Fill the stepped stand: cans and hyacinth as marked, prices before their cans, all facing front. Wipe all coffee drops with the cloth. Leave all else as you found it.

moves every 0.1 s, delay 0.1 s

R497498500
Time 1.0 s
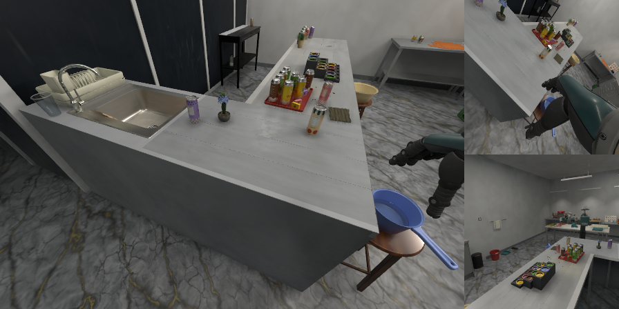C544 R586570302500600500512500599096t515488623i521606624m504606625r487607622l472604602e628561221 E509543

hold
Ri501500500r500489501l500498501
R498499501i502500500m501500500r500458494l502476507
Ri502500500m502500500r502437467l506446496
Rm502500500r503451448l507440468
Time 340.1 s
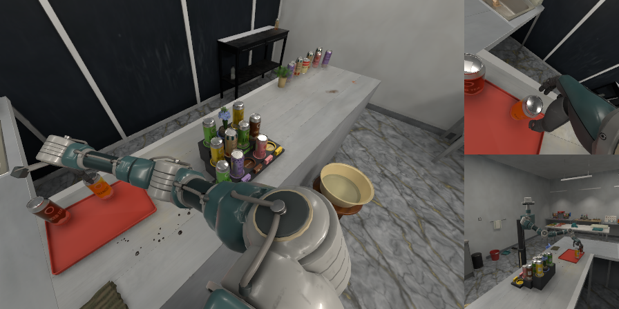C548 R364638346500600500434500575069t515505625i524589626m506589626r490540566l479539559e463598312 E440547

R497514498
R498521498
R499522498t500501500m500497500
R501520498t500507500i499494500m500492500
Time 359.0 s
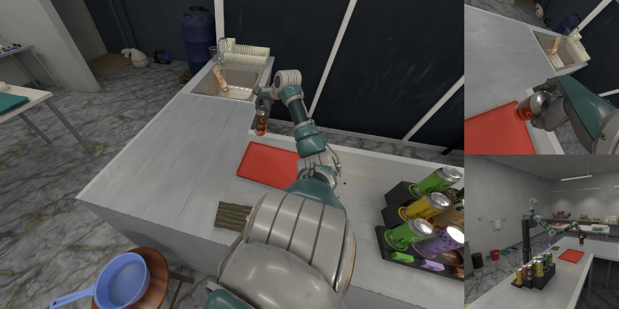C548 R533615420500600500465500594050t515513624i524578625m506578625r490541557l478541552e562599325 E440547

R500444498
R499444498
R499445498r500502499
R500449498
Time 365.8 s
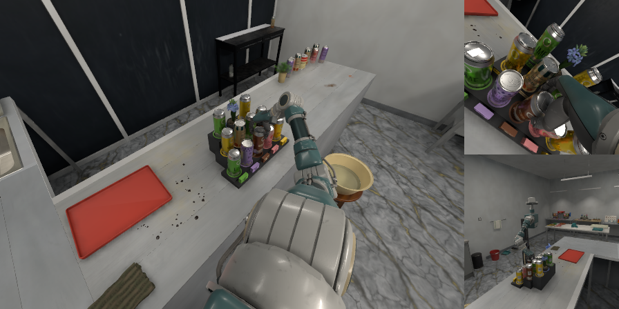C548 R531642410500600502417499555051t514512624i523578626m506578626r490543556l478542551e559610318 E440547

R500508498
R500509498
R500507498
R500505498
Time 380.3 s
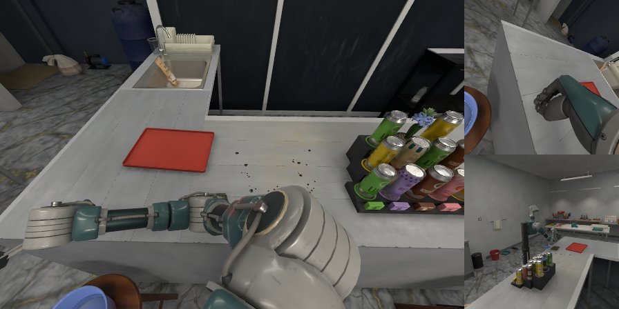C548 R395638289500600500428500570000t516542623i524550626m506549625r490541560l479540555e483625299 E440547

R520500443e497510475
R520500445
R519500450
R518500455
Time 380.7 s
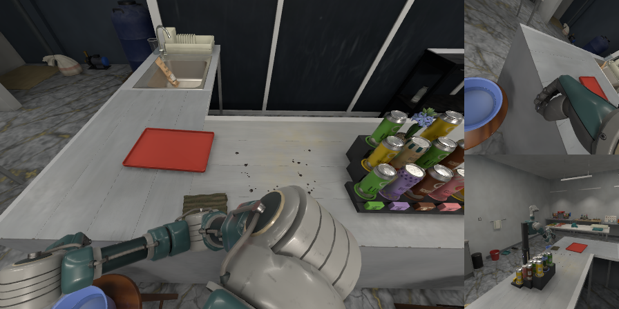C548 R402638270500600500428500570000t516542623i524550625m506549625r490541560l479540555e483629292 E440547

R514500464
R510500474500501500500
R506500486
hold
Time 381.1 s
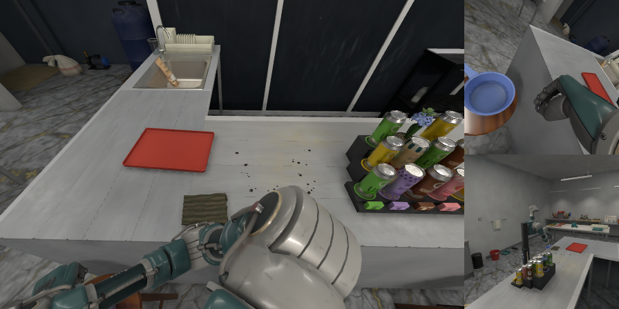C548 R409638254499600500429500570000t516542623i524550625m506549625r490541560l479540555e483631283 E440547

hold
hold
hold
hold
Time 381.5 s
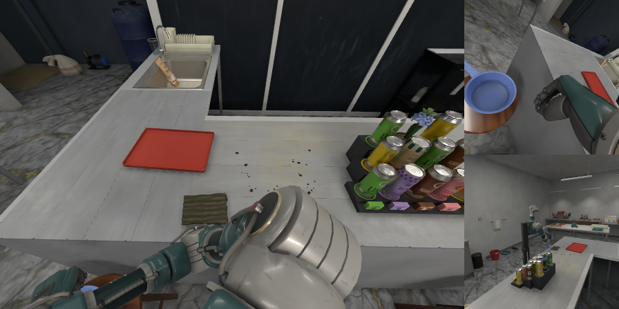C548 R409638254500600500429500570000t516542623i524550625m506549625r490541560l479540555e483631283 E440547

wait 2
R500501499 B500500497
B499499489
B498497477
B497496464
R502499500 B497495453
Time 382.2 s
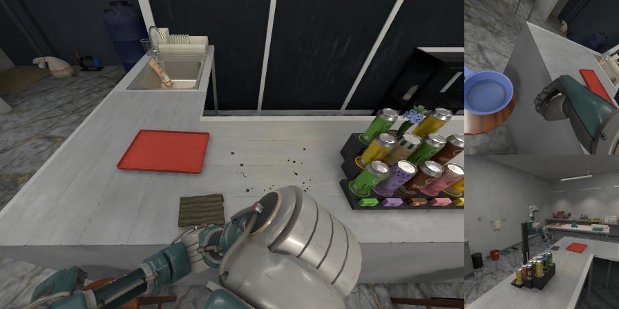C548 R409639254500600500429500570000t516542623i524550625m506549625r490541560l479540555e483631283 E440547

B496494443
B495493435
B495492427
B495492422
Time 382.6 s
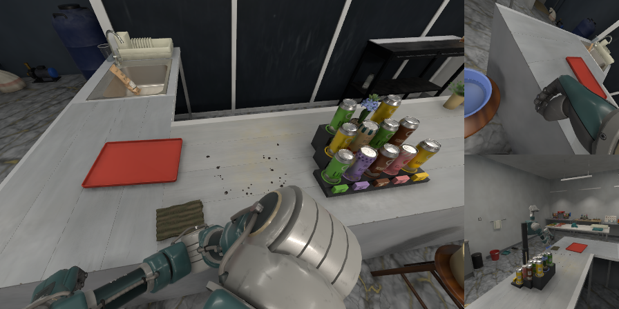C548 R409639254500600500429500570000t516542623i524550625m506549625r490541560l479540555e483631283 E440547

B494491419
B493491418
B494491418
B494492421
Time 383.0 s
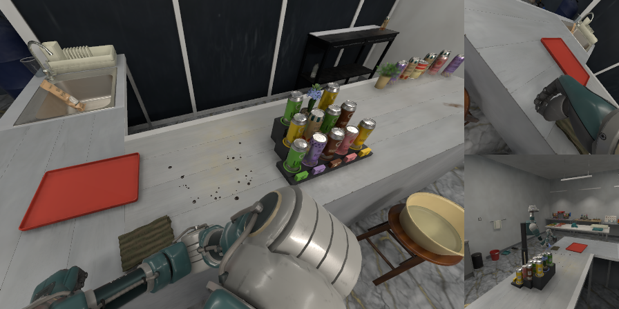C548 R409639254500600500429500570000t516542623i524550625m506549625r490541560l479540555e481631281 E440547

B495493425
B495493432
B496494439
B496494449
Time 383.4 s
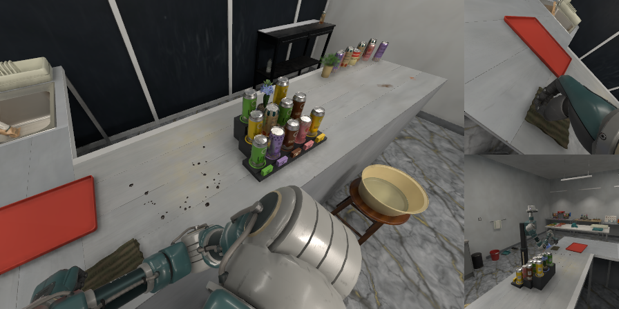C548 R409639254500600500429500570000t516542623i524550625m506549625r490541560l479540555e483631283 E440547

B497496460
B498497472
B499498484
hold
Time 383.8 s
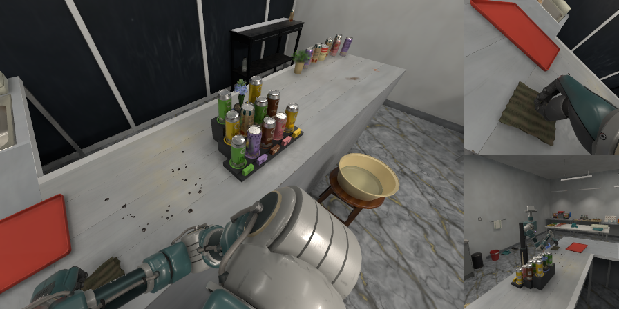C548 R409639254500600500429500570000t516542623i524550625m506549625r490541560l479540555e483631283 E440547

hold
hold
B500500499 E507501
E529505
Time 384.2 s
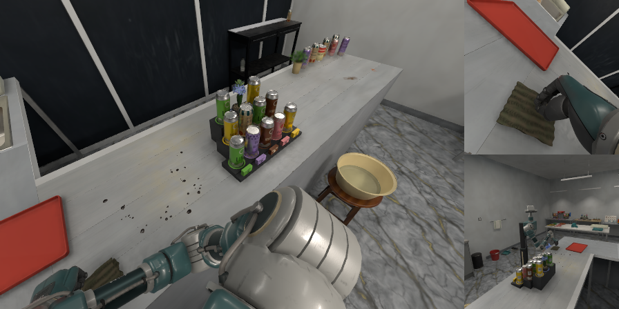C548 R409639254500600500429500570000t516542623i524550625m506549625r490541560l479540555e483631283 E440547

E561511
E594517
E616521
E620522
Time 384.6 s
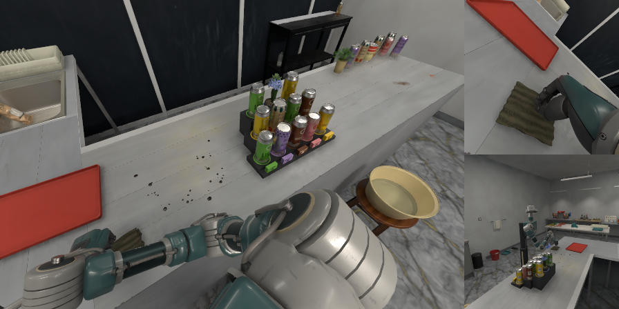C551 R421637283500600500454500589000t516542623i524550625m506549625r490541560l479540555e501630287 E458550

E605519
E573513
hold
hold
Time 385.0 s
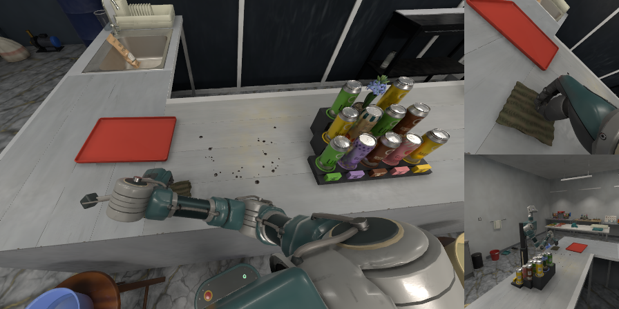C555 R446636309500600500489500599000t516542623i524550625m506549625r490541560l479540555e522629285 E479554

hold
hold
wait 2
R503506499500501500500
R507513500500502500500
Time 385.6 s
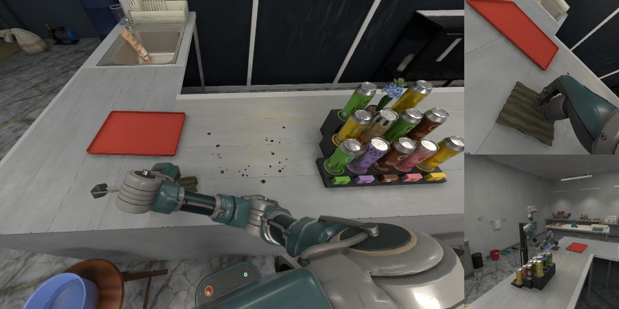C555 R448636310500600500491500600000t516542623i524550625m506549625r490541560l479540555e523629284 E480554

R507519500
R504520500500501500500
R501518499
R500514499
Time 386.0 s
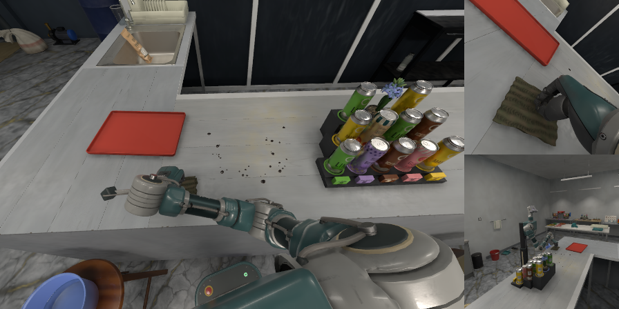C555 R450644311500600500493500600000t516542623i524550625m506549625r490541560l479540555e527631281 E480554

Rt501509497i498492498m500494498
R500506498500500499500t502517493i497489496m499491496r500500499l500500499
Rt503519492i497488495m499491495r500501498l500501498
Rr500501497
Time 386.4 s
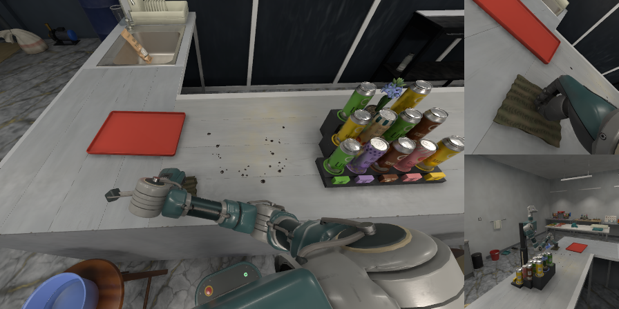C555 R450645311499600500493500600000t515543623i524548625m504546624r490541560l479540554e528631281 E480554

Rt502518493i496490496m501494497l500501498
Rr499501498
R501505499
R512504504
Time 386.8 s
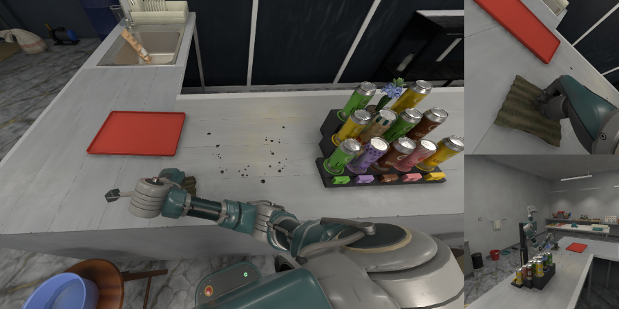C555 R450645311499600500493500600000t515548622i524546624m504543622r490543557l478541552e528631281 E480554

R525503510
R536503516e535500506
R542503520e540498507
R545503523e544496506
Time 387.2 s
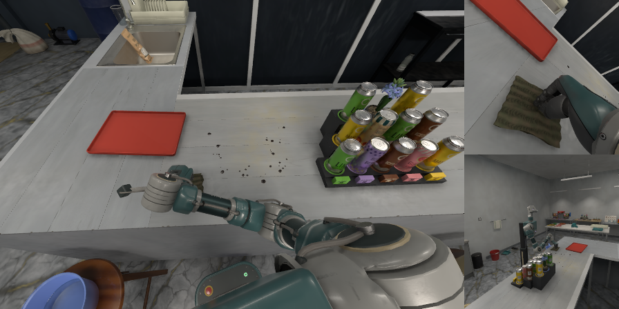C555 R458645315499600500493500600000t515548622i524546624m504543622r489543556l478541552e536632283 E480554

R545503525e544495505
R543503527r500500499e542492505
R540503530l500501499e538491505
R534503534e532489507
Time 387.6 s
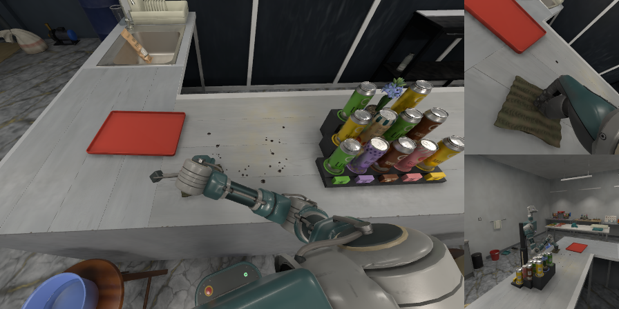C555 R474645326499600500493500600000t515548622i524546624m504543622r489543556l478541551e552629286 E480554

R527503538
R517503543
R508503546
R498503549
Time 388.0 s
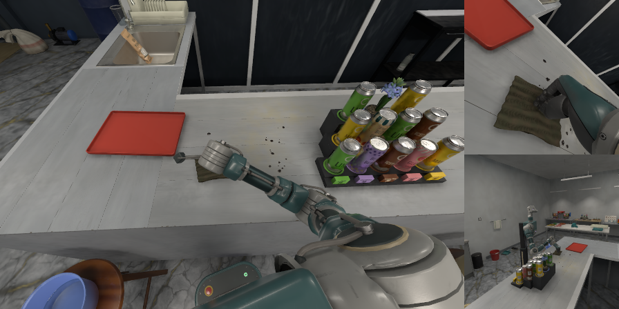C555 R485645344500600500493500600000t515548622i524546624m504543622r490543556l478542551e560624292 E480554

R491503552
R486503553
R483503552e474485525
R482503548
